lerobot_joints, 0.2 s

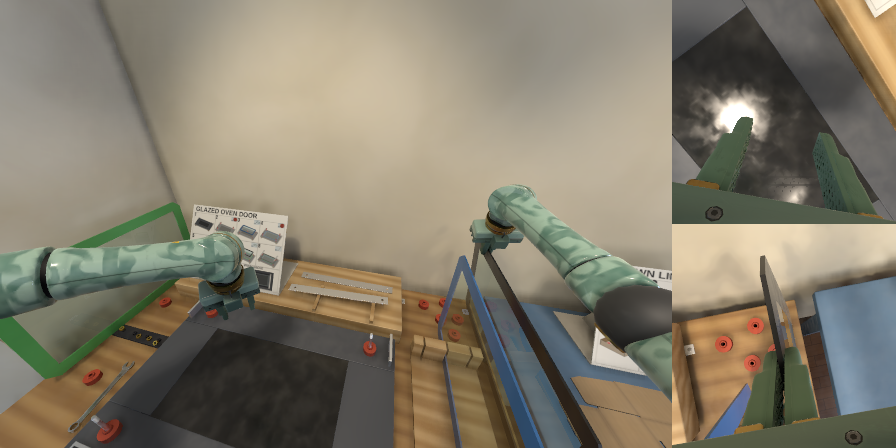R joints 76 33 -48 44 71 -96 44, 670 -447 317, 35 -23 -91, -23 -96 15, 4. L joints 94 45 -103 103 100 -92 118, 500 240 262, 22 12 -97, 47 -88 0, 50. Torso joints 425. Base. Head 0 30. Camera 129 0 718, 87 0 -50, 0 -100 0
{"right_j1.pos": 75.8, "right_j2.pos": 32.6, "right_j3.pos": -48.1, "right_j4.pos": 44.4, "right_j5.pos": 70.7, "right_j6.pos": -96.0, "right_j7.pos": 43.9, "right_grip.pos": 3, "left_j1.pos": 93.7, "left_j2.pos": 44.5, "left_j3.pos": -103.4, "left_j4.pos": 103.0, "left_j5.pos": 99.7, "left_j6.pos": -91.6, "left_j7.pos": 117.6, "left_grip.pos": 46, "t1.pos": 425.4, "forward.pos": 0.0, "left.pos": 0.0, "turn_left.pos": 0.0, "pan.pos": 0.1, "tilt.pos": 30.0}

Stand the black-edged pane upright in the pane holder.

{"right_j1.pos": 76.1, "right_j2.pos": 34.3, "right_j3.pos": -45.7, "right_j4.pos": 42.0, "right_j5.pos": 73.3, "right_j6.pos": -94.6, "right_j7.pos": 39.5, "right_grip.pos": 0, "left_j1.pos": 93.7, "left_j2.pos": 44.4, "left_j3.pos": -103.4, "left_j4.pos": 102.8, "left_j5.pos": 99.7, "left_j6.pos": -91.6, "left_j7.pos": 117.5, "left_grip.pos": 46, "t1.pos": 425.4, "forward.pos": 0.0, "left.pos": -0.1, "turn_left.pos": 0.0, "pan.pos": 0.1, "tilt.pos": 30.0}
